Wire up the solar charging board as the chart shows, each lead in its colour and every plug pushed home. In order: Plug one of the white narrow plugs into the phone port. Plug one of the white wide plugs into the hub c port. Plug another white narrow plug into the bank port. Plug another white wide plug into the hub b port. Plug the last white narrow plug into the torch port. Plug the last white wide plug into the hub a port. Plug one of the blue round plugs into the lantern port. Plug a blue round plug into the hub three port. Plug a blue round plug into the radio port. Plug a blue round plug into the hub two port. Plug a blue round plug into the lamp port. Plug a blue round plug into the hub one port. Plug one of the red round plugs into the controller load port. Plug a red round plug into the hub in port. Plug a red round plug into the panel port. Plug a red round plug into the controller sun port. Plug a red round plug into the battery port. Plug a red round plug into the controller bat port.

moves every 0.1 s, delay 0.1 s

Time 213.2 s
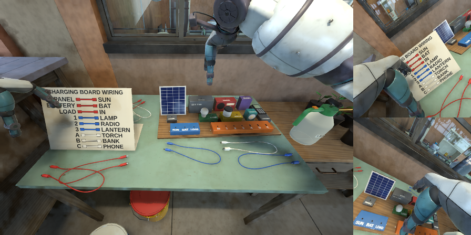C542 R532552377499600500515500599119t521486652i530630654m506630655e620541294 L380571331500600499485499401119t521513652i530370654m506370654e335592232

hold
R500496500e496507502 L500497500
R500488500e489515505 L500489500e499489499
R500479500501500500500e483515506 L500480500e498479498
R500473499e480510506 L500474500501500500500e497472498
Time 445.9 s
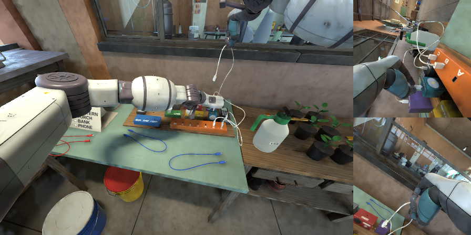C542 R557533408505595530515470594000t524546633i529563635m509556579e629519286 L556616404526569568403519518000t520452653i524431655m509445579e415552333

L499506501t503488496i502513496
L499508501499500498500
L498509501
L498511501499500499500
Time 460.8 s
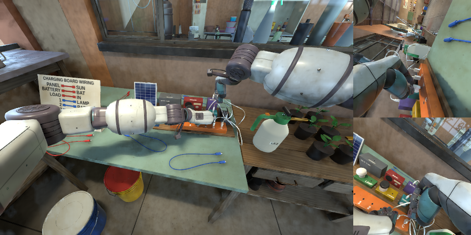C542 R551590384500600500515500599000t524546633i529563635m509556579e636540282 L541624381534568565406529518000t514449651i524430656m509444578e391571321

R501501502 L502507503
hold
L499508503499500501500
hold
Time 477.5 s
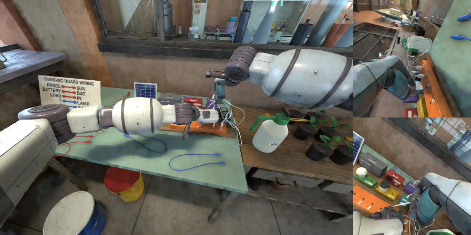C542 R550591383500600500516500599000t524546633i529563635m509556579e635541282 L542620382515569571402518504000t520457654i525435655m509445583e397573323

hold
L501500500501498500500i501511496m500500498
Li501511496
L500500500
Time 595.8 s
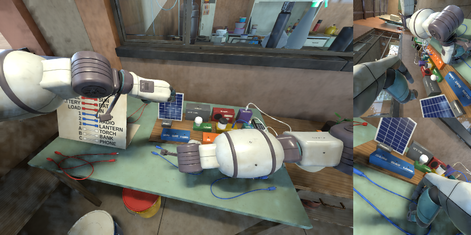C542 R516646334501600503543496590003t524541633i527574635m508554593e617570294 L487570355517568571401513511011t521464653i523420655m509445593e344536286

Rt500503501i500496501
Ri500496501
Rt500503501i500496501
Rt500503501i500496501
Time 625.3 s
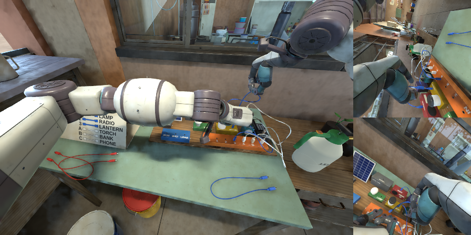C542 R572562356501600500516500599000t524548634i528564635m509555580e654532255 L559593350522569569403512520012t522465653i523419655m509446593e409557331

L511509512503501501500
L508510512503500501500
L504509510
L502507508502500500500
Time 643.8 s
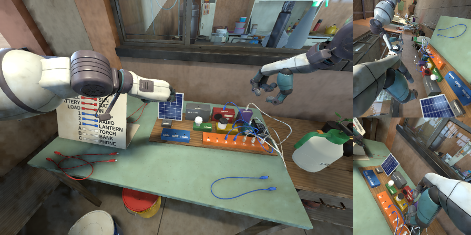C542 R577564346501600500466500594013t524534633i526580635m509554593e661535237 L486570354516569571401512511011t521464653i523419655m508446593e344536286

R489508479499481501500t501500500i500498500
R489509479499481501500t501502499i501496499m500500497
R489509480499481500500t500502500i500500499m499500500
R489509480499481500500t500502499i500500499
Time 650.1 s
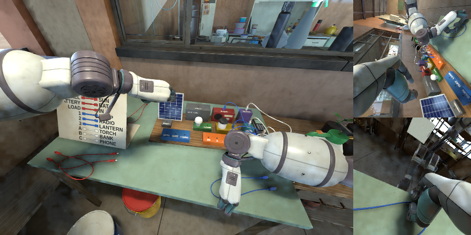C542 R545646290499600497462497408001t524542632i527573634m509554593e645575261 L486570355516568571401512511011t521464653i523419655m508446593e344536286

Rt500503501i500497501
Rt500503501i500497501
Rt500503501i500497502
Rt500503501
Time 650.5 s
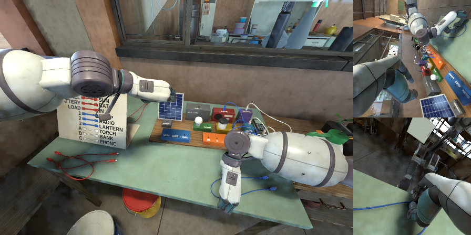C542 R545646290499600498462497408000t524544632i527570634m509554593e645575261 L486570355516568571401512511011t521464653i523419655m508446593e344536286

Rt500503501i500497502
R501505500t500503501i500497502e500498501
R501503500t500503501i500497501
R501501501t500503501i500497501
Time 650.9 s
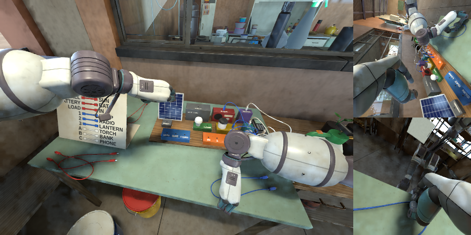C542 R545646289499600497462497408000t524547633i528567634m509554593e645575261 L486570355516568571401512511011t521464653i523419655m508446593e344536286

R501499501t500504500i501496500
R501496500t500505500
R500493500t500502499i500499500
R500488500t500503498i500497498m500500499
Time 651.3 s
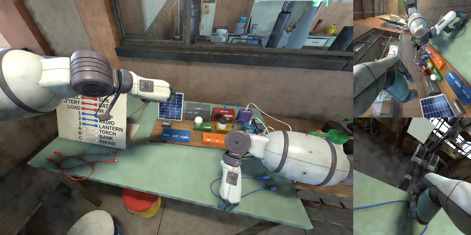C542 R545645289499600497462497408000t524549635i528565636m509554593e645574260 L486570354516569571401512511011t521464653i523419655m508446593e344536286

R500484500t500505497i500495497m500499496
R500480500i501495497
R500479500m500500496
R500486500m500500496
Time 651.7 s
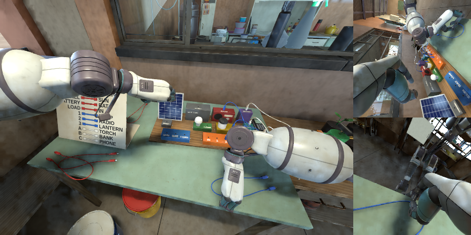C542 R545639289499600498462497408000t524549634i528565636m509554590e646571260 L486570354516568571401512511011t521464653i523419655m508446593e344536286

R500494500499500500500m500500496
Rm500500496
Rm500500496
R500498501m500500496
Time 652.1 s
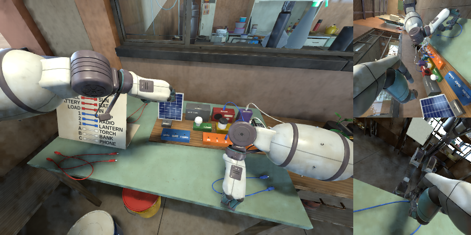C542 R546635289499600497462497408000t524549634i528565636m509554585e646570261 L486570354516569571401512511011t521464653i523419655m508446593e344536286

R501488505m500500497
R502475511m500501497e500486506
R503462517e499479510
R503457520500501500500
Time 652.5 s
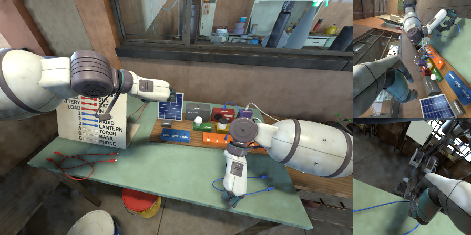C542 R546629292499600497462497408000t524549634i528565636m509555581e646565263 L486570355516568571401512511011t521464653i523419655m508446593e344536286

R503463517500508501500m500501499
R503473512500515501500
R504479509500519502500
R503479509501519503500
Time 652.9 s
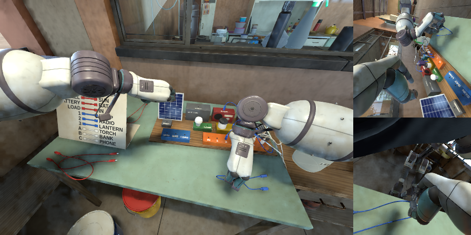C542 R547614298497600498450497413000t524549634i528565636m509556579e649560260 L486570354516569571401512511011t521464653i523419655m508446593e344536286

R503479509501519503500
R502479509501519503500e512488481
R502479509501519503500e512487481
R502478508501519503500
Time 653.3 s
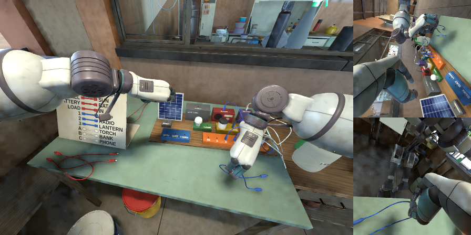C542 R548607302494600500431496428000t524549634i528565636m509556579e652557255 L486570355516569571401512511011t521464653i523419655m508446593e344536286

R502479507501519503500
R502478507501519503500
R501478507501519503500
R501478507501519503500
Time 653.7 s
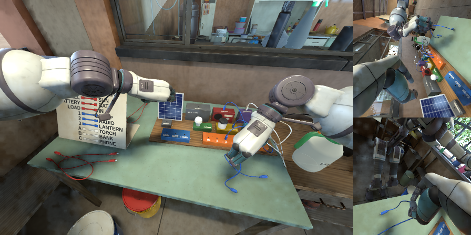C542 R549596306491599504413494452000t524549634i528565636m509556579e657552245 L486570354516568571401512511011t521464653i523419655m508446593e344536286

R501478507501519503500
R501478506501519503500e509488479
R500478505501519503500e508487480
R500478505501519503500
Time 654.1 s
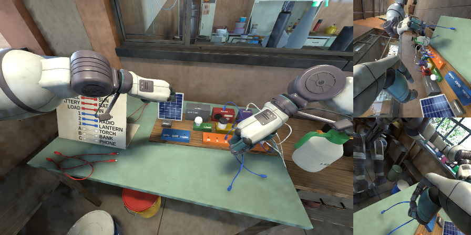C542 R549588308489599507404491473000t524549634i528565636m509556579e660549239 L486570354516569571401512511011t521464653i523419655m508446593e344536286

R500478505501519503500
R500477505501519504500
R500477505501518503500
R500477504501518503500
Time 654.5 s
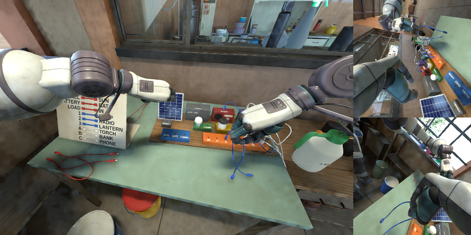C542 R549579310488599511401487500000t524549634i528565636m509556579e662545232 L486570355516569571401512511011t521464653i523419655m508446593e344536286

R499477504501519503500
R499477504502519503500
R499477504502519503500
R499477504501519503500e502488490
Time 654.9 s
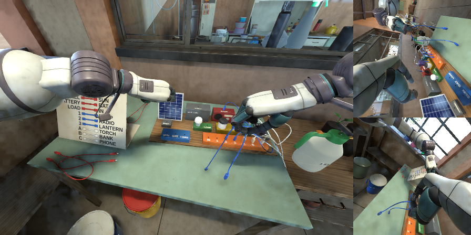C542 R549570312488598515405484526000t524549634i528565636m509556579e664542227 L486570355516569571401512511011t521464653i523419655m508446593e344536286

R498477503501519503500
R498477503501519502500
R498477502501519502500
R498477503502519503500
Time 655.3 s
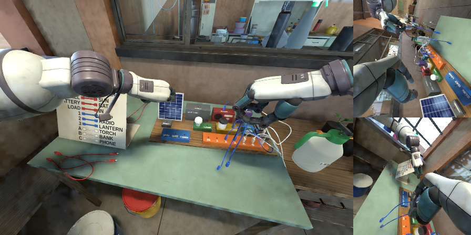C542 R548559314489597520418480553000t524549634i528565636m509556579e664537224 L486570355516569571401512511011t521464653i523419655m508446593e344536286

R498477503502519503500
R498477503501519502500
R498477502501519502500
R497477503501519502500e496487514
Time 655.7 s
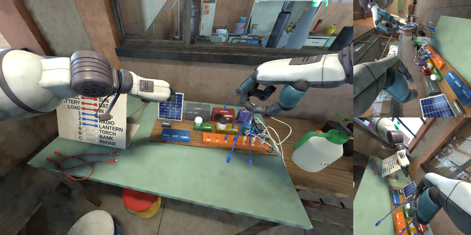C542 R548551315491597524433477571000t524549634i528565636m509556579e664534225 L486570355516568571401512511011t521464653i523419655m508446593e344536286

R497477502501519502500e495485516
R497476503501519502500e494484520
R498477503501519502500e492484522
R497476503501519502500
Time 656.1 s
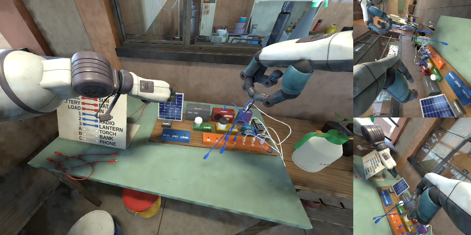C542 R547542317495596526455474586000t524549634i528565636m509556579e662529232 L486570355516569571401512511011t521464653i523419655m508446593e344536286

R497477502501519502500
R497476502501519502500
R497477502501519502500
R497477503501518501500
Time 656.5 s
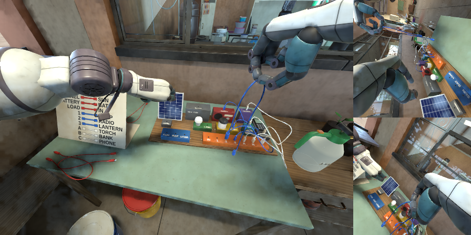C542 R546531317498596529481472594000t524549634i528565636m509556579e658521241 L486569354516569571401512511011t521464653i523419655m508446593e344536286

R497479503500517501500
R498481502500516501500e483473522
R498484502500513501500
R498487501500511500500
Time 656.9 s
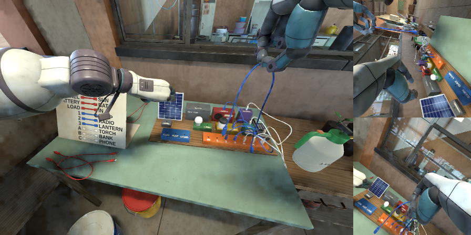C542 R545523318502596529505471595000t524549634i528565636m509556579e652512251 L486569354516569571401512511011t521464653i523419655m508446593e344536286

R499494501
hold
hold
hold
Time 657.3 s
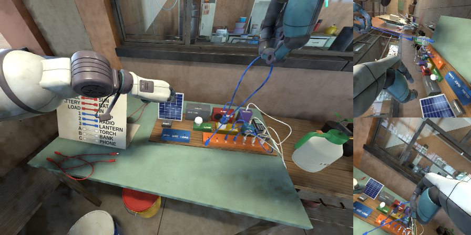C542 R545520319505596529515471594000t524549634i528565636m509556579e648507256 L486570355516569571401512511011t521464653i523419655m508446593e344536286

hold
hold
hold
hold
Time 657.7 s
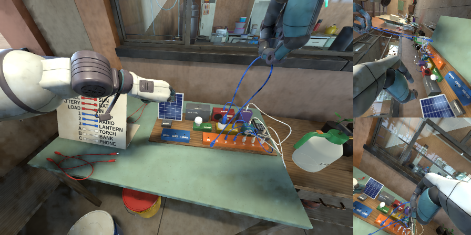C542 R545520319505596529514471594000t524549634i528565636m509556579e648507256 L486570355516569571401512511011t521464653i523419655m508446593e344536286

R500500507500501500500
R499500515
R498500522
R498499526
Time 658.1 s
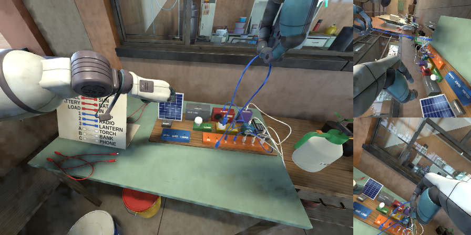C542 R545520322505596529515471594000t524549634i528565636m509556579e647507258 L486570355516568571401512511011t521464653i523419655m508446593e344536286

R498499528
R498499530e494502511
R498499535e493501512
R497499542e490502516
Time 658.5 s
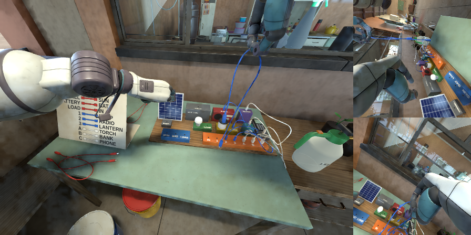C542 R544519333505596528515471595000t524549634i528565636m509556579e645508262 L486570355516569571401512511011t521464653i523419655m508446593e344536286

R496500549e489504519
R496500553e486504521
R497501552e486504520
R497502549e486506520
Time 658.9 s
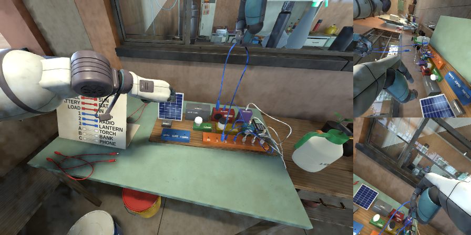C542 R543519352505596528515472595000t524549634i528565636m509556579e640509270 L486570354516569571401512511011t521464653i523419655m508446593e344536286

R497504545e488505517
R497505541 L502500500500499500500
R498504534 L512503501499495500500
R498502529 L525504502499491500500
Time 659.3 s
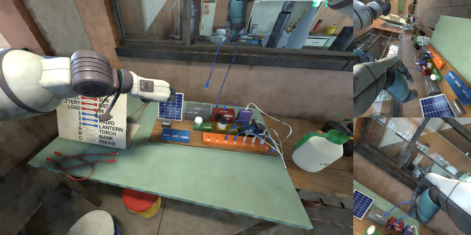C542 R542520371505596528515472595000t524549634i528565636m509556579e634511278 L486570355516569571401512510011t521464653i523419655m508446593e344536286

R499502524 L538506504500486500500e538505547
R500504521 L546506505501483500500e551506556
R500505516 L551506505501481500500e565509562
R499505512 L552506505501480500500e575508561
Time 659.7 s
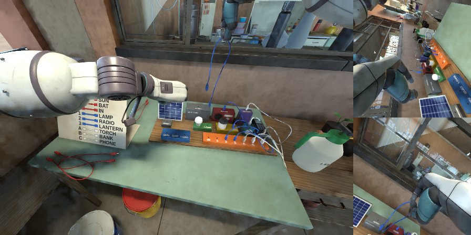C542 R542522382505596528515471595000t524549634i528565636m509556579e629512283 L501572356501569572401512490011t521464653i523419655m508446592e365539309

R499505506 L552507505500480500500e579507556
R500500502 L552506506501480500500e585505549
L552507506501480501500e588505543
L552507506501480501500e590503535
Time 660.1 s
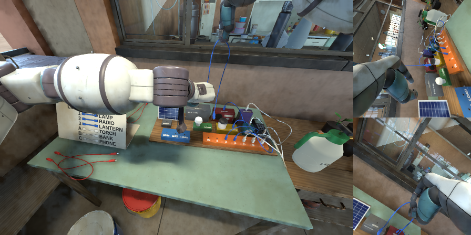C542 R541523384505596529515471594000t524549634i528565636m509556579e629513284 L519575358484570570407513466011t521464653i523419655m508446592e389541324

L552507506501480501500e590503527
L552505507501480500500e590502519
L551509508501480500500e586505513
L549511511501481501500e582506506
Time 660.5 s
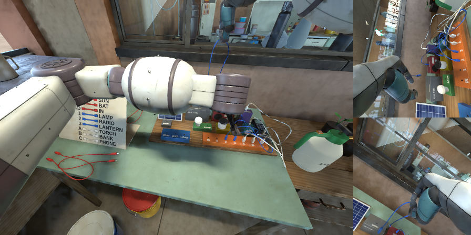C542 R541523384505596529515471594000t524549634i528565636m509556579e629513284 L539578360465570563420512442011t521464653i523419655m508446592e424543336

L540516516501485501500e564509501
L527520522501489500500e540509499
L505524524
L489521524
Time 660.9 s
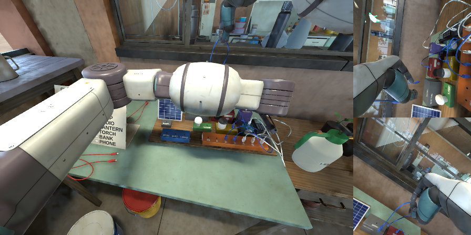C542 R541523384505596529515471594000t524549634i528565636m509556579e628513284 L554584366451569553435512425011t521464653i523419655m508446592e449546337

L481517521
L483514516
L491508509500500500500
hold
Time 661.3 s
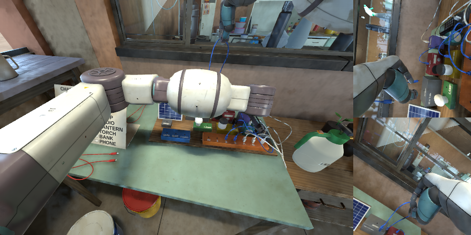C542 R541523384505596529515471594000t524549634i528565636m509556579e629513284 L550591374451569553436512424011t521464653i523419655m508446593e445549336

hold
hold
hold
hold
